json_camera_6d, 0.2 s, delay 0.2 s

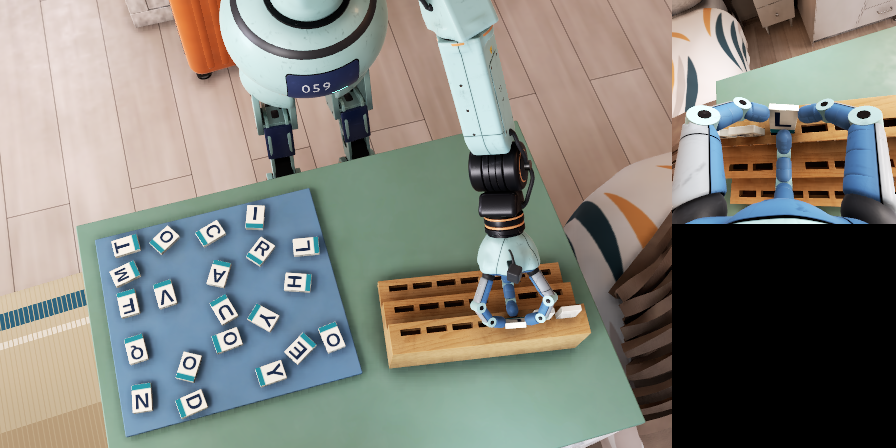R 280 153 1213, 16 95 28, -80 -4 60, 29, tips 0 -26 133, 21 13 133, -15 8 129. Base. Camera 1291, 0 -41 -91
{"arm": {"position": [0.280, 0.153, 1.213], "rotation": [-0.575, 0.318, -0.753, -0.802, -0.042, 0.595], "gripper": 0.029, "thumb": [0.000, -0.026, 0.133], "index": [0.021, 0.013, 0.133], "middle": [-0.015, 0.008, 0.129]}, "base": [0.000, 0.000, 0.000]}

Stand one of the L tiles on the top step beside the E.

{"arm": {"position": [0.281, 0.145, 1.223], "rotation": [-0.551, 0.051, -0.833, -0.820, 0.155, 0.551], "gripper": 0.014, "thumb": [0.000, -0.021, 0.131], "index": [0.017, 0.006, 0.130], "middle": [-0.014, 0.008, 0.129]}, "base": [0.000, 0.000, 0.000]}
